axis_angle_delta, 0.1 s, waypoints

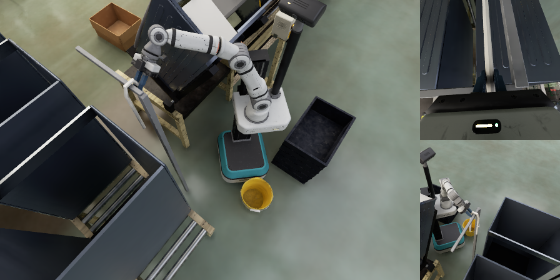R 192 -616 1572, 52 -54 -66, 72 70 -1, 18. Camera 862 -359 2382, -43 2 -90, 11 99 -3

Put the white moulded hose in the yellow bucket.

position: 0.0 0.0 0.0; rotation: 0.80 0.01 0.60 0.7; gripper: 0.0
